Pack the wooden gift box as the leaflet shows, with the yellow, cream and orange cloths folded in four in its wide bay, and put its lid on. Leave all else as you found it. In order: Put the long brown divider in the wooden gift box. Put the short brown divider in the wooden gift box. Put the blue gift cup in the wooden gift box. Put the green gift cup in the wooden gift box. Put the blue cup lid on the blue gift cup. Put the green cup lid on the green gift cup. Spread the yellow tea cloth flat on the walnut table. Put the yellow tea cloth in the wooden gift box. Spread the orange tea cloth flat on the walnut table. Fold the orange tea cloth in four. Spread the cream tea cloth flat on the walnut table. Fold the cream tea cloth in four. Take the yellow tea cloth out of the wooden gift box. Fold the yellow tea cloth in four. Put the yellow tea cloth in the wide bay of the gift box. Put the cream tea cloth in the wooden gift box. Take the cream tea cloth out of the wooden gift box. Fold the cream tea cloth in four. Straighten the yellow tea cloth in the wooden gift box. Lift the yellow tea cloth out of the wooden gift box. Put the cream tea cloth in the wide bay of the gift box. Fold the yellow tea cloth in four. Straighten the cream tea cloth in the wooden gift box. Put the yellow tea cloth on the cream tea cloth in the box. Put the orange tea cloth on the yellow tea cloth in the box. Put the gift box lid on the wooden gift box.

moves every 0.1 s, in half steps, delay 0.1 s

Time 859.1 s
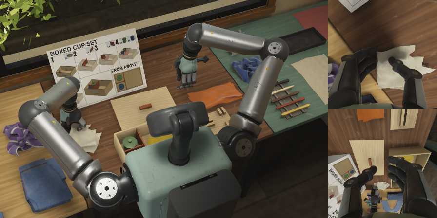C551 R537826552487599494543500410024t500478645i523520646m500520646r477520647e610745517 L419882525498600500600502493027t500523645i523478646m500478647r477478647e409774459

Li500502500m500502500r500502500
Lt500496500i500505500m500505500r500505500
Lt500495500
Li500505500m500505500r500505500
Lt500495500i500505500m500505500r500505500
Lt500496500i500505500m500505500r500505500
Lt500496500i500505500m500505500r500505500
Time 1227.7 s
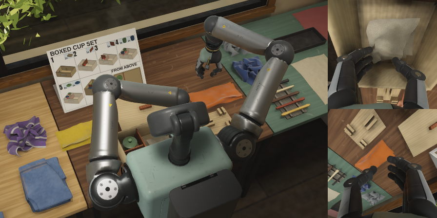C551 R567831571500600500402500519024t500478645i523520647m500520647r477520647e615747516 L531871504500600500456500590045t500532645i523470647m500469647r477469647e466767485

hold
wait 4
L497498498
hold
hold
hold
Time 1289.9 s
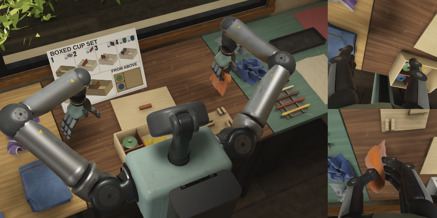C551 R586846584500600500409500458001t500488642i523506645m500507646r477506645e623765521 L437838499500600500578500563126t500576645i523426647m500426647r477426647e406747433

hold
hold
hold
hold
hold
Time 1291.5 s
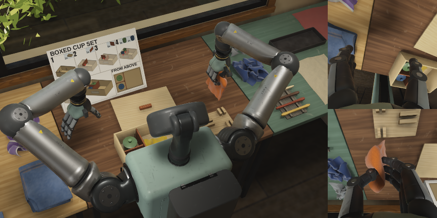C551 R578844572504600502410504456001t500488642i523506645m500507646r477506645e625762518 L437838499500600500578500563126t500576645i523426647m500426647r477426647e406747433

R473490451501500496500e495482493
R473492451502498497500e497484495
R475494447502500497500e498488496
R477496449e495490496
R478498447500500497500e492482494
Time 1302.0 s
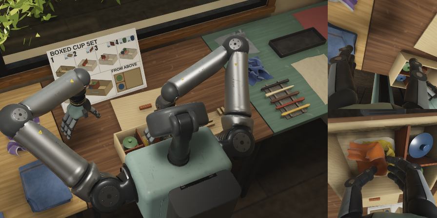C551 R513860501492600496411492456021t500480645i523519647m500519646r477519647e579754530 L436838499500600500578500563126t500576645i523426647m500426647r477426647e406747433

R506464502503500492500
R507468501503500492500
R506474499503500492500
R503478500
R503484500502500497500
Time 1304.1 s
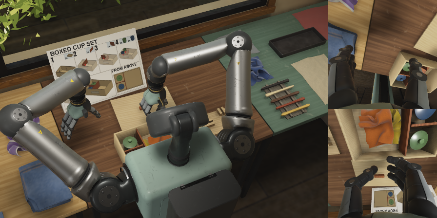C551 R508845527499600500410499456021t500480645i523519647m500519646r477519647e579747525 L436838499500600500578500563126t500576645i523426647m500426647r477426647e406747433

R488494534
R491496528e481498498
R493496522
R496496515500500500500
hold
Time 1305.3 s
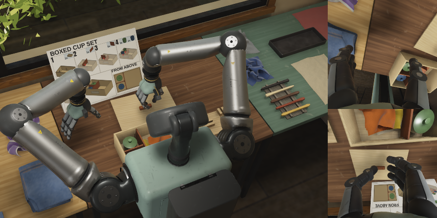C551 R504844538500600500411499455021t500480645i523518647m500519646r477519647e575747525 L436838499500600500578500563126t500576645i523426647m500426647r477426647e406747433

R506502489500488500500t500505500r500495500
R507502488500484500500t500504500i500495500m500495500r500495500
R510502485500480500500t500503499i500499500m500499500r500498500
R512502481500476500500t500506498i500497499m500497499r500497499
R512504481502474501500t500501500i500499500m500499500r500499500
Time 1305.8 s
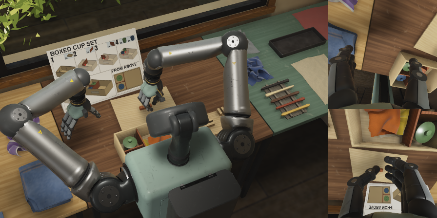C551 R506844535500600500420500440009t500486644i523513646m500513646r477513647e576746525 L436838499500600500578500563126t500576645i523426647m500426647r477426647e406747433

R511504483502474501500t500503499i500498499m500498499r500498499
R511504483500472500500t500505498i500497499m500497499r500497499
R512502481500474500500t500499500i500500501m500500501r500500501e502492494
R512504481500474500500t500498501i500501501m500500501r500501501
R510504480500474500500m500501501
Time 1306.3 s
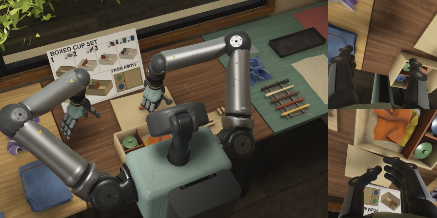C551 R509846530499600500438500422006t500488644i523512647m500512647r477512647e579745524 L436838499500600500578500563126t500576645i523426647m500426647r477426647e406747433

R510504480500474500500
R512502481500474500500
R512502481500474500500
R510504480500474500500
R509504482500474500500
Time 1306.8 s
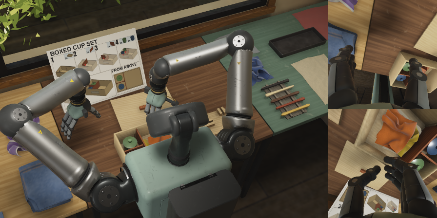C551 R512847525500600500459500409007t500487645i523512647m500512647r477512647e580744524 L436838499500600500578500563126t500576645i523426647m500426647r477426647e406747433

R512504481500474500500
R512504481500474500500
R512506481500474500500e499494494
R511506483500474500500
R509508482500474500500
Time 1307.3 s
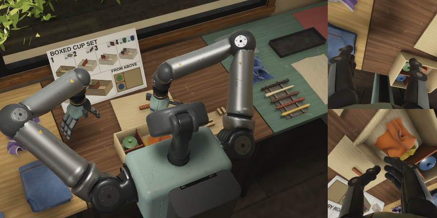C551 R514849520500600500483500401007t500487645i523512647m500512647r477512647e582743523 L436838499500600500578500563126t500576645i523426647m500426647r477426647e406747433

R509510482500474500500
R510510485500474500500
R510510485500474500500
R509512482500474500500
R509512482500474500500
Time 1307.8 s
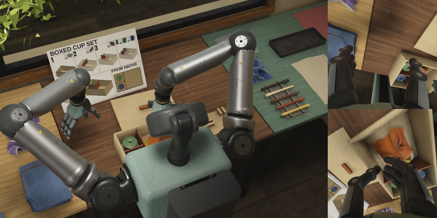C551 R516852516500600500506500400007t500487645i523512647m500512647r477512647e582743523 L436838499500600500578500563126t500576645i523426647m500426647r477426647e406747433

R508510483500474500500
R509510482500474500500
R509512482500474500500e493498499
R510510485500476500500
R507508488500480500500
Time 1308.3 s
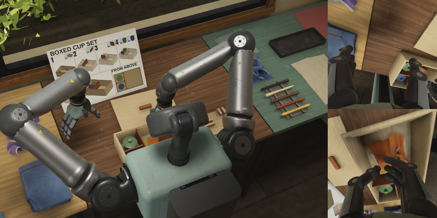C551 R518856512500600500532500405007t500487645i523512647m500512647r477512647e581743523 L436838499500600500578500563126t500576645i523426647m500426647r477426647e406747433

R506506489500484500500
R506506489500486500500
R505504491502490501500
R502502494502494501500
R502500497500496500500
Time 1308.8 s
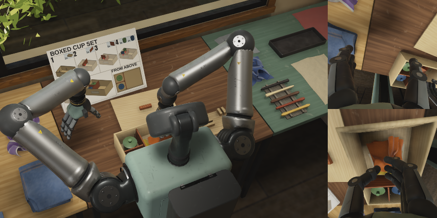C551 R519857510499600500543500410007t500487645i523512647m500512647r477512647e581744523 L436838499500600500578500563126t500576645i523426647m500426647r477426647e406747433

hold
hold
hold
R500504500
R499510502
R499516502
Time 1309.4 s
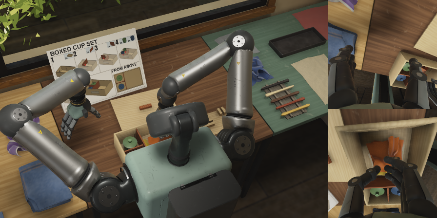C551 R519859510500600500544500410007t500487645i523512647m500512647r477512647e580745524 L436838499500600500578500563126t500576645i523426647m500426647r477426647e406747433

R499520504
R499526504
R498532503
R498534503
R499534502
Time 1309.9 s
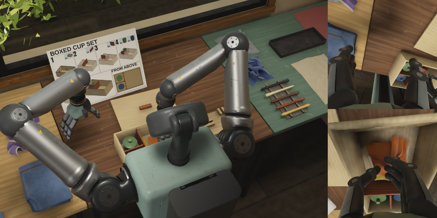C551 R519867511500600500544500410007t500487645i523512647m500512647r477512647e576750527 L436838499500600500578500563126t500576645i523426647m500426647r477426647e406747433

R500532500e484520510
R501526498e487516507
R501520498e493520509
R501518498e499524514
R501514498e502526514
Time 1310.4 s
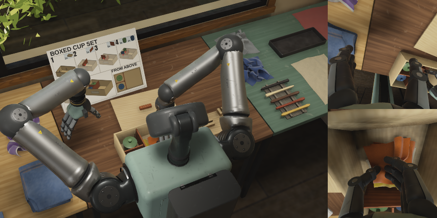C551 R518874511500600500544500410007t500487645i523512647m500512647r477512647e574755530 L436838499500600500578500563126t500576645i523426647m500426647r477426647e406747433

R501508498e504522511
R501504498
L501498498
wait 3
Rt500496500i500503500m500503500r500503500
Rt500493500i500507500m500507500r500507500
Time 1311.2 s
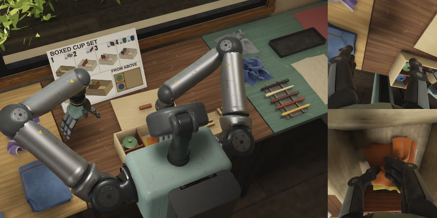C551 R518875511500600500544500410008t500486645i523513647m500512647r477512647e574758531 L436838499500600500578500563126t500576645i523426647m500426647r477426647e406747433

Rt500490500i500510500m500510500r500510500
R502498497t500488500i500511500m500512500r500512500
Rt500487500i500512500m500512500r500512500
Rt500489500i500510500m500510500r500510500
hold
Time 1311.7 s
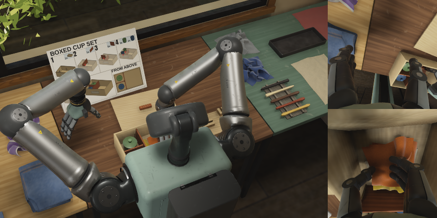C551 R519875511500600500544500410038t500472645i523527647m500527647r477527647e574758531 L436838499500600500578500563126t500576645i523426647m500426647r477426647e406747433

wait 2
Rm500501500
hold
R502500497
R502500494
R502498494
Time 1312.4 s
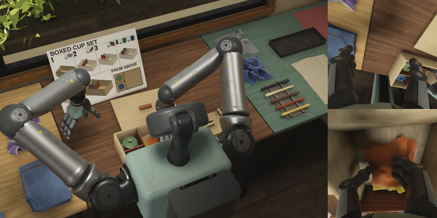C551 R519875511500600500544500410045t500468645i523531647m500531647r477530647e574758531 L436838499500600500578500563126t500576645i523426647m500426647r477426647e406747433

R504498495
R505498494
hold
R502498494
R502500494
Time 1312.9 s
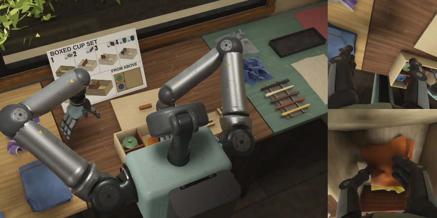C551 R519875510500600500544500410045t500468645i523531647m500531647r477530647e574758531 L436838499500600500578500563126t500576645i523426647m500426647r477426647e406747433

R504500495
R504498495
R504498495
R502498494
R502500494
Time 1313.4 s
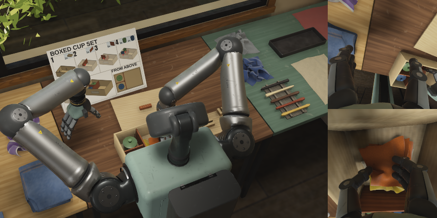C551 R520875509500600500544500410045t500468645i523531647m500531647r477530647e574758531 L436838499500600500578500563126t500576645i523426647m500426647r477426647e406747433

hold
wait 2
R502498497t500497500i500503500m500503500r500504500
Rt500493500i500507500m500507500r500507500
R504498495t500490500i500510500m500510500r500510500
R505498494t500489500i500511500m500511500r500511500
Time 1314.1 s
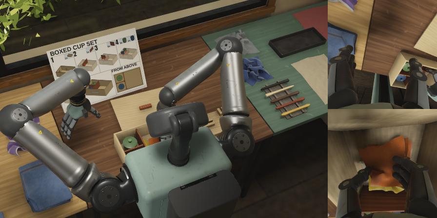C551 R520875508500600500544500410050t500466645i523533647m500533647r477533647e574758531 L436838499500600500578500563126t500576645i523426647m500426647r477426647e406747433

R503498492
R502500494
R502500494t500497500
R504498495
R505498494
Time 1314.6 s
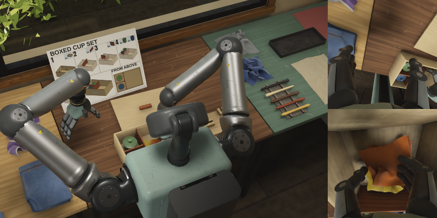C551 R521875507500600500544500410071t500455645i523543647m500543647r477543647e574758531 L436838499500600500578500563126t500576645i523426647m500426647r477426647e406747433

R503500492
R502500494
hold
R502498497
hold
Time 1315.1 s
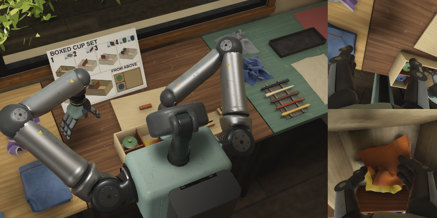C551 R521875506500600500544500410071t500455645i523543647m500544647r477543647e574758531 L436838499500600500578500563126t500576645i523426647m500426647r477426647e406747433

hold
hold
R501492498
R501486498
R501478498
R500472500
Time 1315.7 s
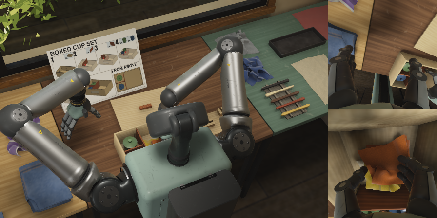C551 R521874506500600500544500410071t500455645i523543647m500544647r477543647e575757531 L436838499500600500578500563126t500576645i523426647m500426647r477426647e406747433

R502464501
R502458501
R501456498e515470484
R498456499e515470484
R498460499e514476486
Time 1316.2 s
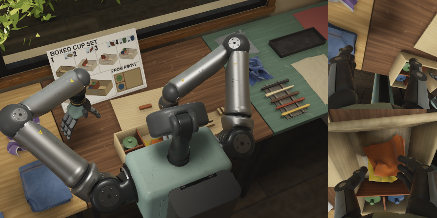C551 R521863506500600500544500410071t500455645i523543647m500544647r477544647e580749527 L436838499500600500578500563126t500576645i523426647m500426647r477426647e406747433

R500466500
R501470498
R500476500
R500482500
R501488498
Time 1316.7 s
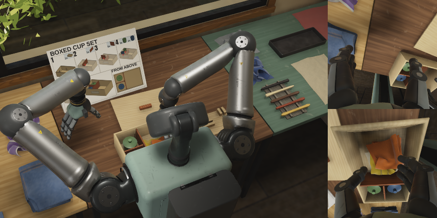C551 R521855506500600500544500410071t500455645i523543647m500544647r477544647e583745524 L436838499500600500578500563126t500576645i523426647m500426647r477426647e406747433

R501492498
hold
hold
R501500498
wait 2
R497498508t500504500i500497500m500497500r500497500
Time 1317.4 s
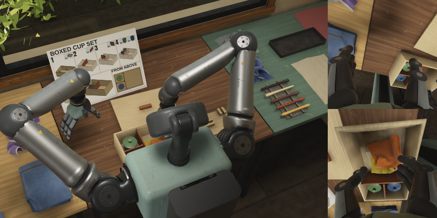C551 R521854506500600500544500410071t500455645i523543647m500544647r477544647e583745524 L436838499500600500578500563126t500576645i523426647m500426647r477426647e406747433

R494496518t500507500i500493500m500493500r500493500
R488494529t500510500i500490500m500490500r500490500
R483492538500502500500t500503500i500498500m500498500r500498500
R479490549t500504500i500498500m500498500r500498500e490498500
R475488557t500501500i500498500m500499500r500498500
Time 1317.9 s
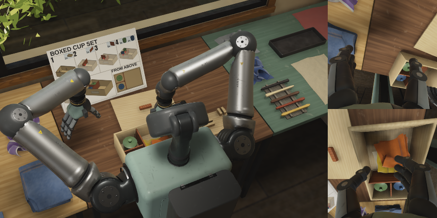C551 R516852516500600500543500410058t500462645i523537647m500537647r477537647e582745524 L436838499500600500578500563126t500576645i523426647m500426647r477426647e406747433

R475490561502502501500t500505500i500495500m500495500r500495500
R473494563t500505500i500495500m500495500r500495500
R475502561500502500500t500501500i500499500m500499500r500499500
R474510559500502500500t500504499i500497499m500498499r500497499
R473516560502504501500t500502500i500498500m500498500r500498500e464514507
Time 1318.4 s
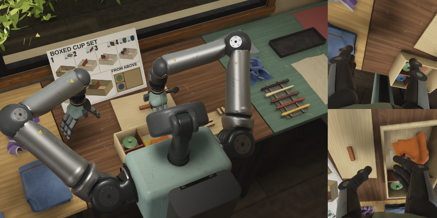C551 R509852533500600499542499409050t500465645i523533647m500533647r477533647e577748526 L436838499500600500578500563126t500576645i523426647m500426647r477426647e406747433

R474520559m500498500
R475520557500502500500t500505499i500497500m500497500r500497500
R475520557500502500500t500501500i500499500m500499500r500499500
R476520553502502501500e466532514
R481518546502502501500i500501500r500501500e475536516
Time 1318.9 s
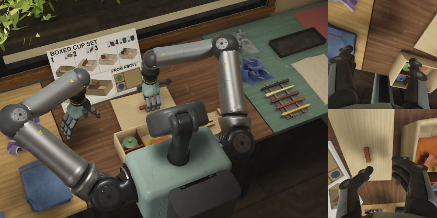C551 R502858550500600499539499408044t500469645i523530647m500531647r477530647e567754529 L436838499500600500578500563126t500576645i523426647m500426647r477426647e406747433

R486514537502502501500t500499500e476530511
R488510529502502501500
R490506523
R493504515
R498502506
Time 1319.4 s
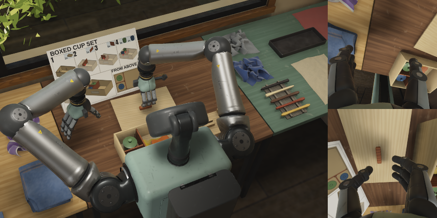C551 R498861558500600500538500408045t500468645i523531647m500531647r477531647e563758530 L436838499500600500578500563126t500576645i523426647m500426647r477426647e406747433

R502500501
hold
hold
R503502500500502500500t500501500i500498500m500498500r500498500
R502508501t500504500i500495500m500495500r500495500
R503516502t500503500i500498500m500498500r500498500
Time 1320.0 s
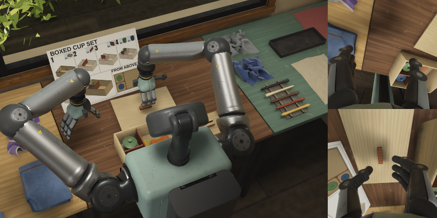C551 R499862558500600500538500407043t500468645i523529647m500529647r477529647e563759531 L436838499500600500578500563126t500576645i523426647m500426647r477426647e406747433

R505522504t500501500r500499500e497526510
R505528507t500502500i500498500m500498500r500498500e499536514
R504530508500502500500t500503500e496534512
R503532505t500501500i500499500m500499500r500499500
R503534502t500501500i500499500m500499500r500499500
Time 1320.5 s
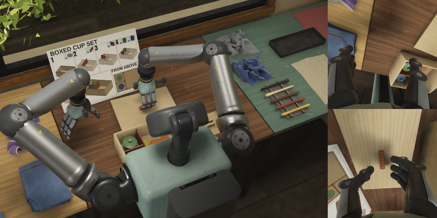C551 R499870560500600499537500407037t500472645i523526647m500526646r477526647e562766533 L436838499500600500578500563126t500576645i523426647m500426647r477426647e406747433

R502530501
R501526498
R501522498
R503518500
R501512498
